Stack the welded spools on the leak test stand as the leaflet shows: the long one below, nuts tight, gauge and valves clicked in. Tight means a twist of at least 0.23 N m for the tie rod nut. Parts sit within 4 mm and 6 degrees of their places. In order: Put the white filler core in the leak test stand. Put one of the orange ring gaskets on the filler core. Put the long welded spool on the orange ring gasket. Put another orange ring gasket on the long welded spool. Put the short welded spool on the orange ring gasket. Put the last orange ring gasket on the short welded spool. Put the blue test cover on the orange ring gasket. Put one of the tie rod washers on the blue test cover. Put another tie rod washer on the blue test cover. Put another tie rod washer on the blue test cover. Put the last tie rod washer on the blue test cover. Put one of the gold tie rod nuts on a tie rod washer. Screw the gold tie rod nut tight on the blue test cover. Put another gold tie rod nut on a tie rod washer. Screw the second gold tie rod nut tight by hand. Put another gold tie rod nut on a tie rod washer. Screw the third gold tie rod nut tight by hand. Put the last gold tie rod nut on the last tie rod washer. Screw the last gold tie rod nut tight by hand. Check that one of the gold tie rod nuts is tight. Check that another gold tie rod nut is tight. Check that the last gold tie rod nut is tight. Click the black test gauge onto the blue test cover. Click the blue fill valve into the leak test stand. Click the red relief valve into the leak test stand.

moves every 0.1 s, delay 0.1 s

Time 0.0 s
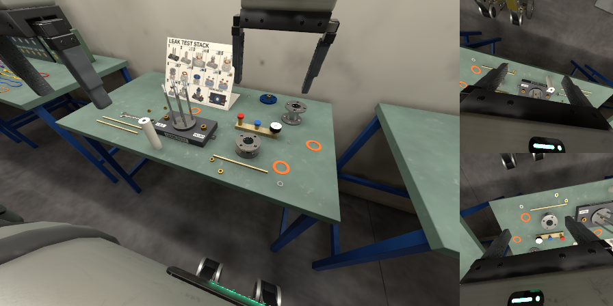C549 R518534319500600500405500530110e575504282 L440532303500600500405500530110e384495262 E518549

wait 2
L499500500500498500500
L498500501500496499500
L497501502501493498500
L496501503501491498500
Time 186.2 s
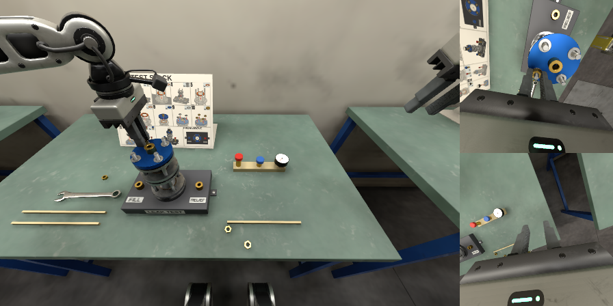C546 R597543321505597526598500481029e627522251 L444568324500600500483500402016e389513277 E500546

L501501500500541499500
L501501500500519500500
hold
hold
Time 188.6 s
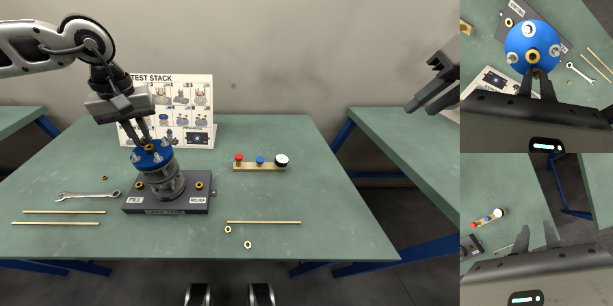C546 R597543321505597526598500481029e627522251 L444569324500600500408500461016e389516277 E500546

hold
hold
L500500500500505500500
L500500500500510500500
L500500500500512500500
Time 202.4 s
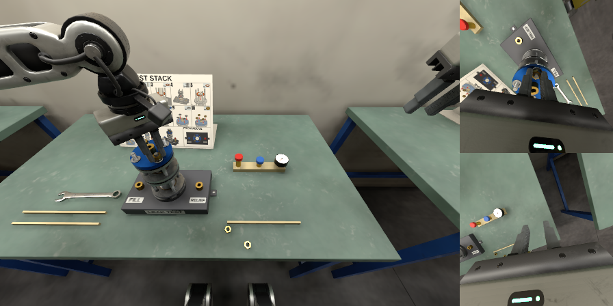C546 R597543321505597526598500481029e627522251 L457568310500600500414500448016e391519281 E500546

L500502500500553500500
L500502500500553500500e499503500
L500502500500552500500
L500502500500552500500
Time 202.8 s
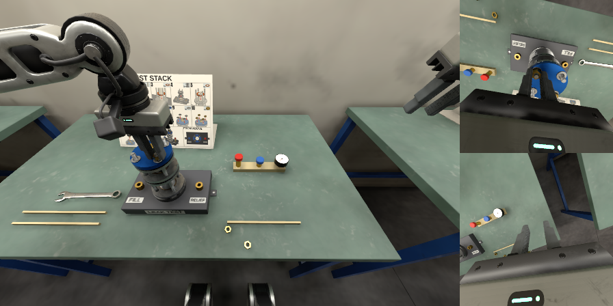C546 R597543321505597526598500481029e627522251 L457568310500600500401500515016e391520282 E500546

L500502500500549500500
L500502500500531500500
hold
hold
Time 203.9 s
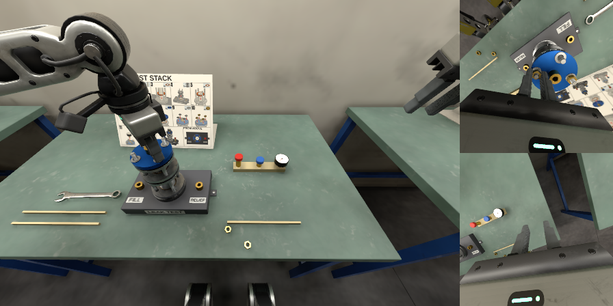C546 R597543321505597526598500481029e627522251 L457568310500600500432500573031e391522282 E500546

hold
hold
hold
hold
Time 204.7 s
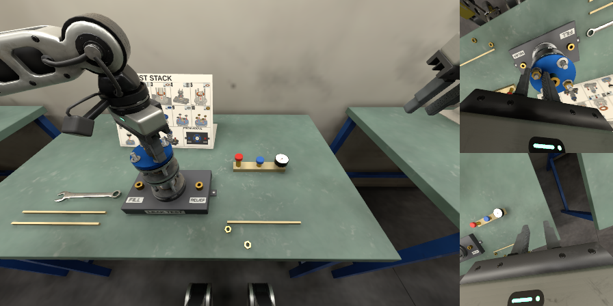C546 R597543321505597526598500481029e627522251 L457568310500600500413500550024e391522282 E500546

L500500500500448500500e499494498
L500500500500447500500
L500500500500447500500
L500500500500448500500
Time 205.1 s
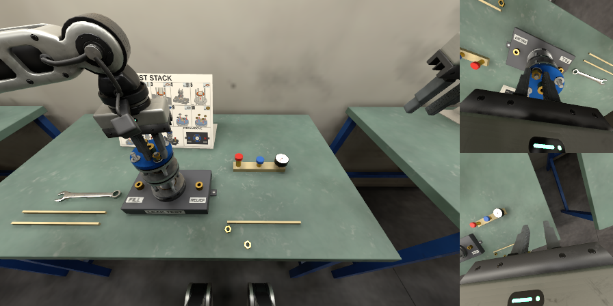C546 R597543321505597526598500481029e627522251 L457568310500600500404500472024e391520282 E500546

L500500500499448500500e500494499
L500500500500447499500
L500499500500447500500
L500500499500447500500
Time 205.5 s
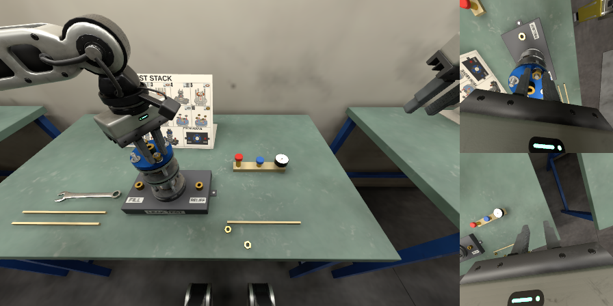C546 R597543321505597526598500481029e627522251 L457568310500600500463500407024e391518281 E500546

L500500500500448500500e500494498
L500500500500448500500
L500500500500447500500
L500500500500447500500
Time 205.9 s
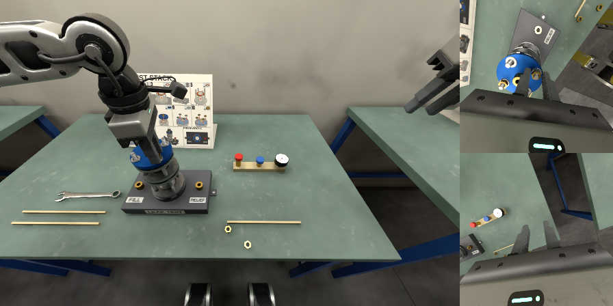C546 R597543321505597526598500481029e627522251 L457568310500600500531500405024e391516281 E500546

L500500500500448500500e500493498
L500500500500448500500
L500499500500447500500
L500500500500447500500
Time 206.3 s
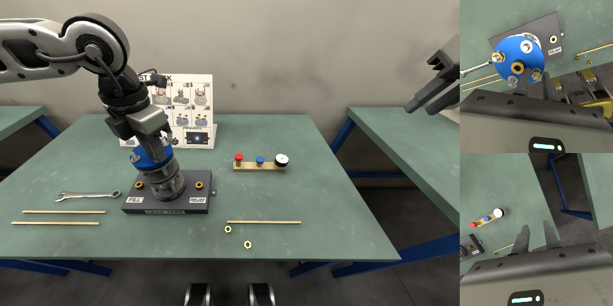C546 R597543321505597526598500481029e627522251 L457568310500600500594500466024e392514280 E500546

L500500500500448500500e500493498
L500500500500448500500
L500500500500447500500
L500500500499447500500
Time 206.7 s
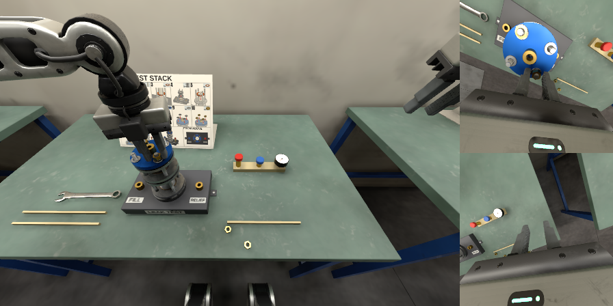C546 R597543321505597526598500481029e627522251 L457568310500600500594500535024e392512279 E500546

L500500500499448500500e502491498
L500500500500448500500
L500499500500456500500
L500500500500476500500
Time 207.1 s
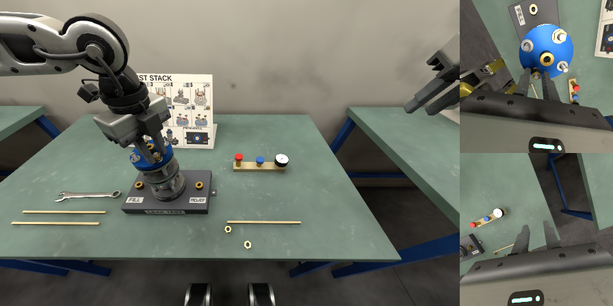C546 R597543321505597526598500481029e627522251 L457568310500600500535500594024e392508279 E500546

hold
L500500500
L500500500500500500489
hold
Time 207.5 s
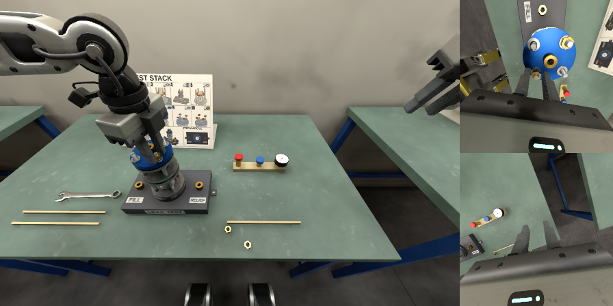C546 R597543321505597526598500481029e627522251 L457568310500600500529500596023e392508279 E500546

L500500500500502500500
L500500500500519500500
L500500500500540500496
L500500500500550500500
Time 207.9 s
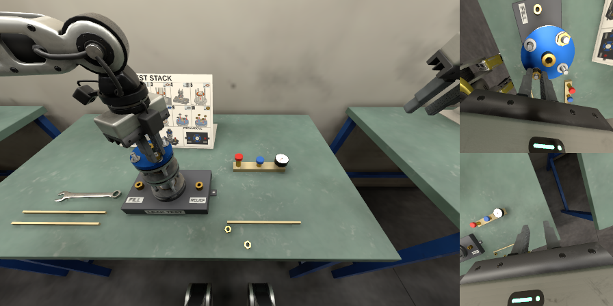C546 R597543321505597526598500481029e627522251 L457568310500600500548500588016e392509279 E500546

L500500500500552500500
L500500500500553500500e499504501
L500500500500553500500
L500500500500553500500
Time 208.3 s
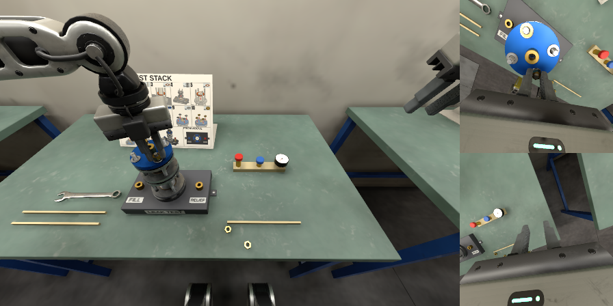C546 R597543321505597526598500481029e627522251 L457568310500600500596500527016e392512280 E500546

L500500500500553500500e499505501
L500500500500553500500
L500500500500554500500
L500500500500554499500e499503500
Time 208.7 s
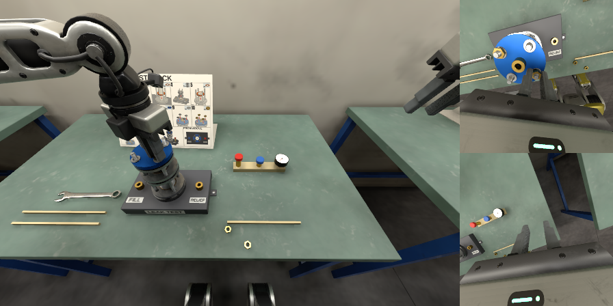C546 R597543321505597526598500481029e627522251 L457568310500600500586500448016e392514280 E500546

L500500500500553499500
L500500500500553500500
L500500500500553500500
L500500500500553500500
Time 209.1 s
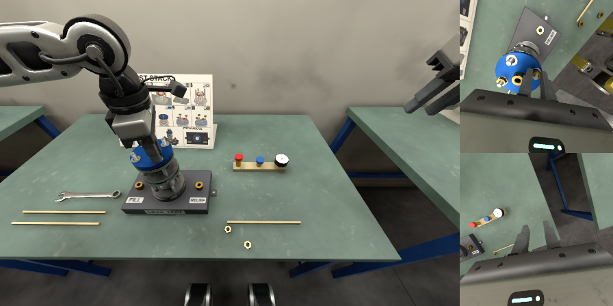C546 R597543321505597526598500481029e627522251 L457568310500600500511500401016e391517281 E500546

L500500500500553500500e499502500
L500500500500553499500
L500500500500553500500
L500500500500553500500
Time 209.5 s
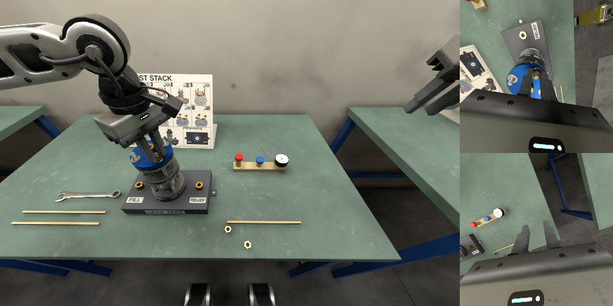C546 R597543321505597526598500481029e627522251 L457568310500600500443500418016e391518281 E500546

L500500500500553500500e499503500
L500500500500553500500
L500500500500553500500
L500500500500553500500
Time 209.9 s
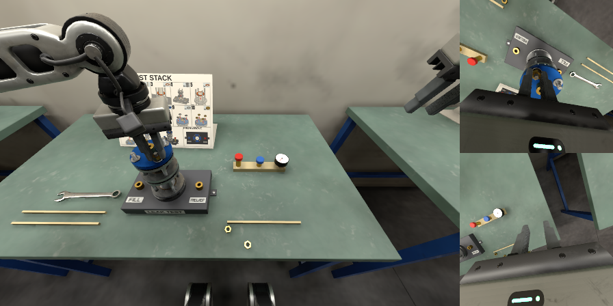C546 R597543321505597526598500481029e627522251 L457568310500600500401500484016e391520282 E500546

L500500500500554500500e499502500
L500500500500554500500
L500500500500551500500
L500500500500534500500
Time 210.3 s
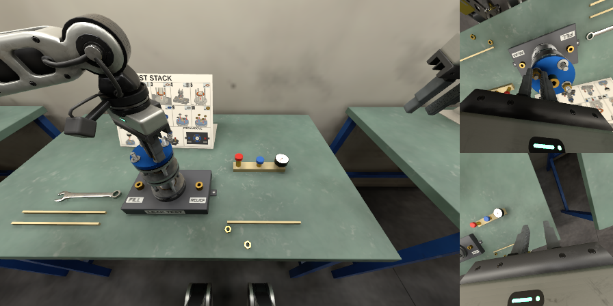C546 R597543321505597526598500481029e627522251 L457568310500600500421500561016e391522282 E500546

L500500500500514500500
hold
hold
L500500500500500499515
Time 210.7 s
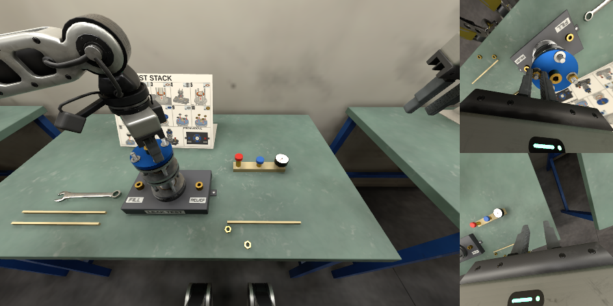C546 R597543321505597526598500481029e627522251 L457568310500600500436500577016e391523282 E500546

L500500500500500499508
hold
hold
L500500500500498500500
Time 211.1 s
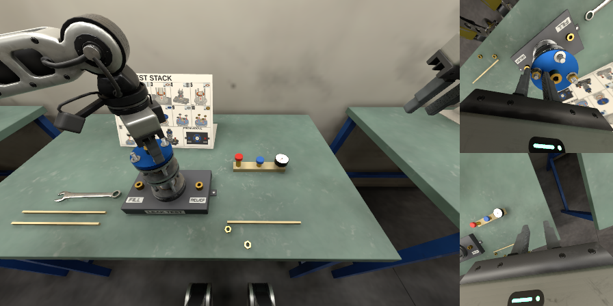C546 R597543321505597526598500481029e627522251 L457568310501600500436500577024e391523282 E500546

L500500500500482500500
L500500500500461501500e501494500
L500500500500450500500
L500500500500447500500
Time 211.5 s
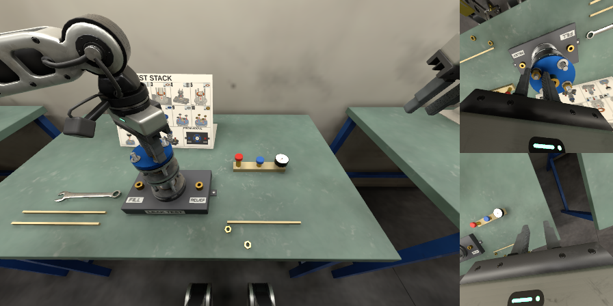C546 R597543321505597526598500481029e627522251 L457568310500600500411500546024e391522282 E500546

L500500500499447500500e500495499
L500499501500448500500
L500499500500448500500
L500500500500447500500
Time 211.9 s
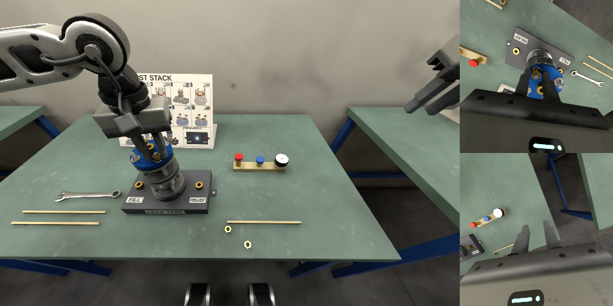C546 R597543321505597526598500481029e627522251 L457568310500600500405500468024e391520281 E500546

L500500500500447500500e501493499
L500500500500447500500
L500500500500448500500
L500500500500448500500
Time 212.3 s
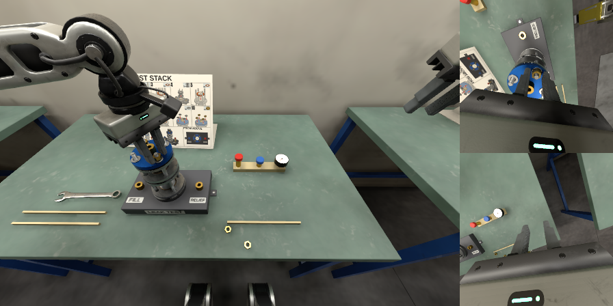C546 R597543321505597526598500481029e627522251 L457568310500600500458500409024e391518281 E500546

L500500500500447500500
L500500500500447500500e500493498
L500500500500448500500
L500499500500448500500
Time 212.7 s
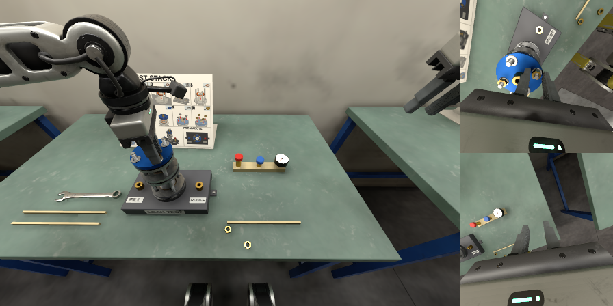C546 R597543321505597526598500481029e627522251 L457568310500600500536500407024e391516281 E500546

L500500500500447500500
L500500500500447500500e500494498
L500500500500448500500
L500500500500448500500
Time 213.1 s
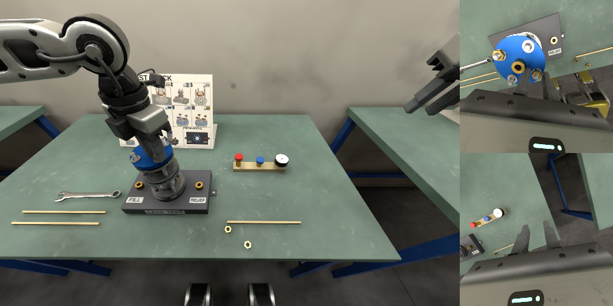C546 R597543321505597526598500481029e627522251 L457568310500600500592500461024e392514280 E500546

L500500500500447500500
L500500500500447500500e501492498
L500499500500448500500
L500499500500448500500
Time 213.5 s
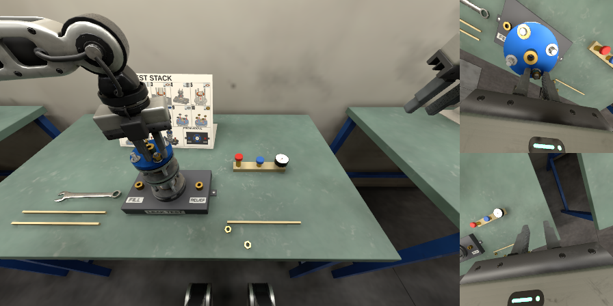C546 R597543321505597526598500481029e627522251 L457568310500600500592500540024e392512279 E500546

L500500500499447500500
L500500500499449500500e502493499
L500500500500466500500
L500500500500486500500
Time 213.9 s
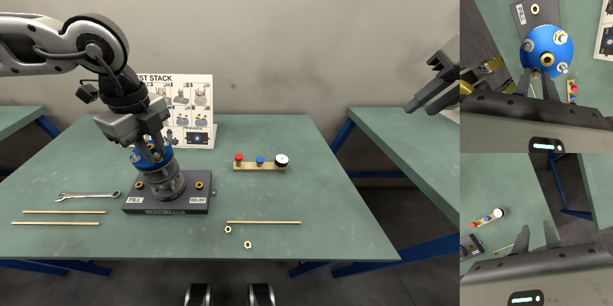C546 R597543321505597526598500481029e627522251 L457568310500600500540500592024e392509279 E500546

L500500500
hold
L500500500500501500489
hold
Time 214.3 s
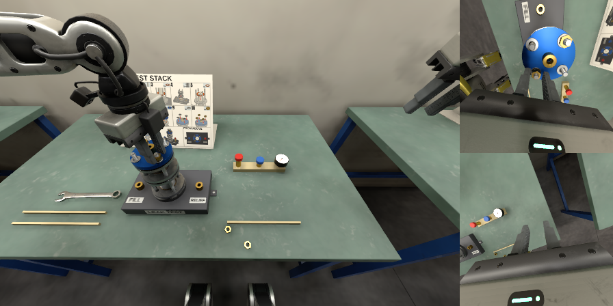C546 R597543321505597526598500481029e627522251 L457568310501600500534500594024e392509279 E500546

L500500500
hold
L500500500500501500500
L500500500500518500496
L500500500500540500500
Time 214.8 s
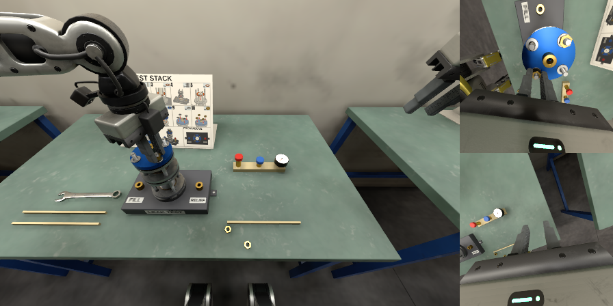C546 R597543321505597526598500481029e627522251 L457568310501600500538500592016e392509279 E500546

L500500500501550500500
L500500500501552500500e500504501
L500500500500552500500
L500500500500552500500
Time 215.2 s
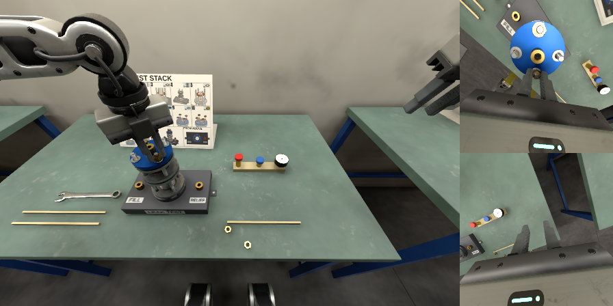C546 R597543321505597526598500481029e627522251 L457568310500600500591500541016e392512279 E500546

L500500500500553500500
L500500500500553500500e500503501
L500500500500552500500
L500500500500552500500
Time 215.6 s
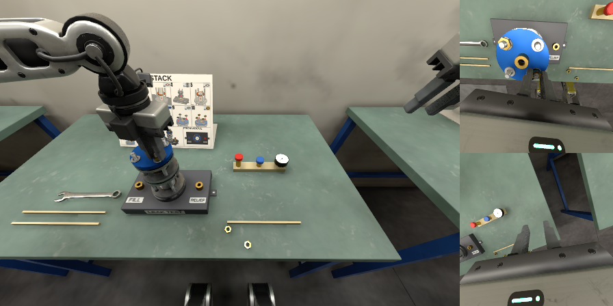C546 R597543321505597526598500481029e627522251 L457568310500600500596500472016e392513280 E500546

L500500500500553500500
L500500500500553500500e498503500
L500500500500553500500
L500500500500553500500
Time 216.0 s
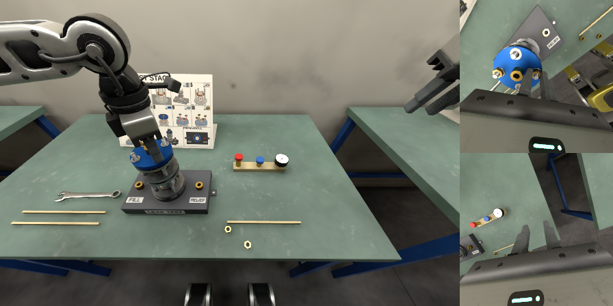C546 R597543321505597526598500481029e627522251 L457568310500600500547500412016e392516281 E500546

L500500500500552499500
L500500500500552499500e499504500
L500500500501553500500
L500500500501553500500
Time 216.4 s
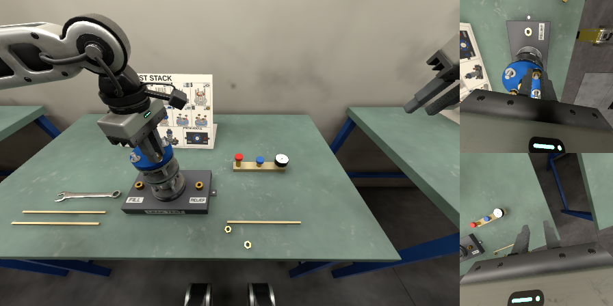C546 R597543321505597526598500481029e627522251 L457568310500600500469500405016e391518281 E500546

L500500500500552500500e499503500
L500500500500552500500
L500500500500553500500
L500500501500553500500
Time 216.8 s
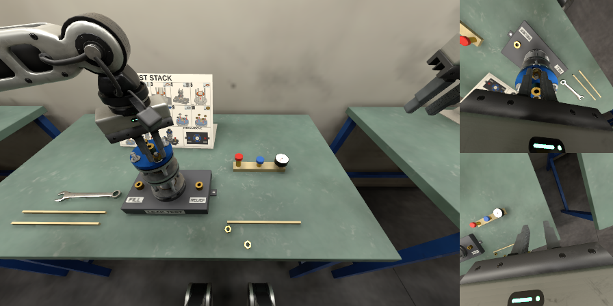C546 R597543321505597526598500481029e627522251 L457568310500600500410500457016e391519281 E500546

L500500501500553500500e500503501
L500500501500552500500
L500500501500552500500
L500500500500551500500e499503500
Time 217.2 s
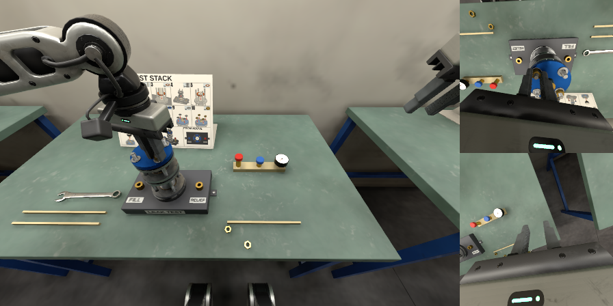C546 R597543321505597526598500481029e627522251 L457568310500600500406500535016e391522282 E500546

L500500500500535500500
L500500500500514500500
hold
hold
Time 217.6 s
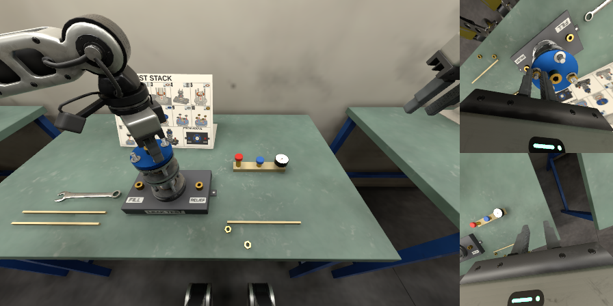C546 R597543321505597526598500481029e627522251 L457568310500600500436500577016e391523282 E500546

L500500500500500500515
L500500500500500500508
hold
hold
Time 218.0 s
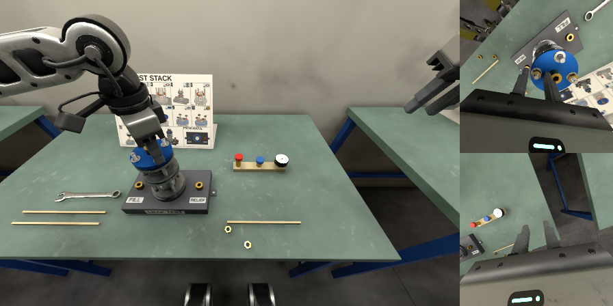C546 R597543321505597526598500481029e627522251 L457568310500600500436500577024e391523282 E500546

L500500500500491500500
L500500500500471500500
L500500500500454500500
L500500500500448500500e499494498
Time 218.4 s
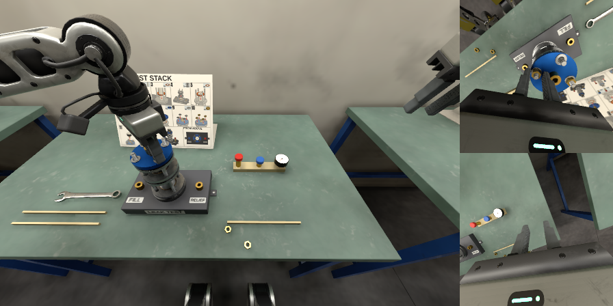C546 R597543321505597526598500481029e627522251 L457568310500600500416500555024e391522282 E500546

L500500500500447500500
L500500500500447500500
L500500500500448500500
L500500500500448500500e500495499
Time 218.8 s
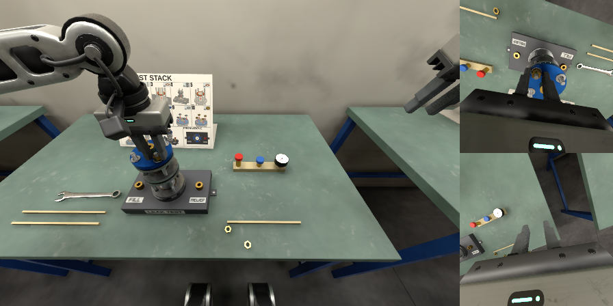C546 R597543321505597526598500481029e627522251 L457568310500600500403500477024e391520282 E500546

L500500500500447500500
L500500500500447500500
L500500500500448500500e501494499
L500500500500448500500
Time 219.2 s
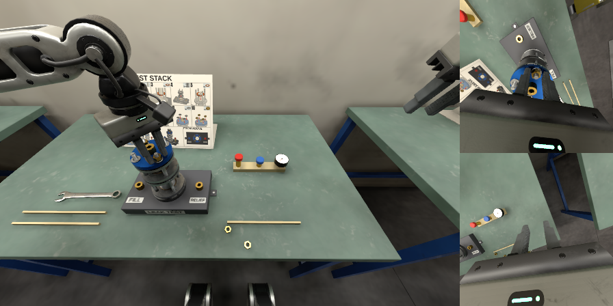C546 R597543321505597526598500481029e627522251 L457568310500600500440500420024e391519281 E500546

L500500500500447500500
L500500501500447500500
L500500500500448500500e500494498
L500500500500448500500
